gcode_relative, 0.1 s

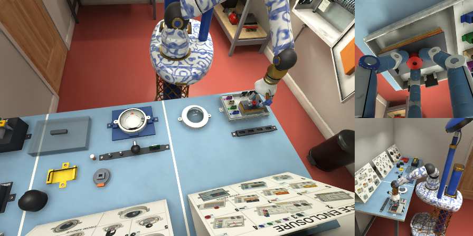R 320 389 902, -1 0 -100, -64 -77 1, 22, tips 0 -18 145, 18 7 146, -16 13 147. Base. Camera 846 -11 1542, -55 4 -84, -1 100 6

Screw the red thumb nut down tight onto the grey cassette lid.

G91 G1 X0.1 Y0.0 Z2.0 A0.0 B0.0 C4.0 S27.7
M100 (thumb) 0.0 -1.3 0.1
M100 (index) 1.5 1.2 0.0
M100 (middle) -1.2 1.2 0.0
